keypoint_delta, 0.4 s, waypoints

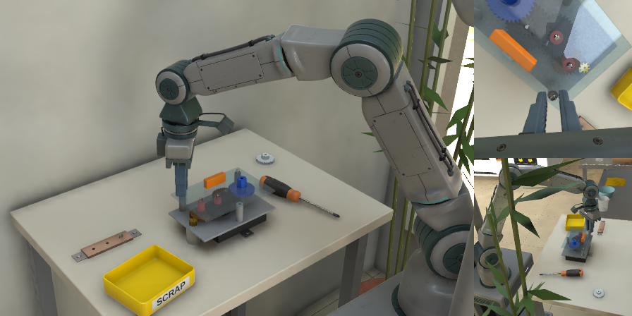R -94 672 1071, 0 100 -1, -2 -1 -100, 15. Camera 1617, 1 49 87, 100 -2 0

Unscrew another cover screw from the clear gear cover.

R500500500497499485505500516
